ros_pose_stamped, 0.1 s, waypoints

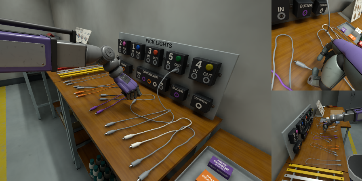R 691 -21 52, 20 17 -96, 37 -93 -8, 6, tips 18 30 104, 18 66 105, 6 36 87, -8 31 78, -18 32 70. Base. Camera 311 -461 390, 61 65 -46, 75 -66 6
pose: {position: {x: 0.6913, y: -0.0209, z: 0.0516}, orientation: {x: -0.974, y: -0.181, z: -0.117, w: 0.065}}
gripper: {position: 0.0064}
thumb: {thumb_x: 0.0175, thumb_y: 0.0296, thumb_z: 0.1040}
index: {index_x: 0.0183, index_y: 0.0659, index_z: 0.1048}
middle: {middle_x: 0.0062, middle_y: 0.0361, middle_z: 0.0870}
ring: {ring_x: -0.0082, ring_y: 0.0311, ring_z: 0.0780}
little: {little_x: -0.0183, little_y: 0.0322, little_z: 0.0702}
base: {forward: 0.0000, left: 0.0000, turn_left: 0.000}

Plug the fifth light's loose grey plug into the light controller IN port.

pose: {position: {x: 0.7005, y: -0.0210, z: 0.0467}, orientation: {x: -0.975, y: -0.178, z: -0.117, w: 0.064}}
gripper: {position: 0.0058}
thumb: {thumb_x: 0.0174, thumb_y: 0.0292, thumb_z: 0.1047}
index: {index_x: 0.0189, index_y: 0.0662, index_z: 0.1051}
middle: {middle_x: 0.0062, middle_y: 0.0360, middle_z: 0.0870}
ring: {ring_x: -0.0083, ring_y: 0.0309, ring_z: 0.0769}
little: {little_x: -0.0182, little_y: 0.0323, little_z: 0.0706}
base: {forward: -0.0003, left: 0.0001, turn_left: 0.000}
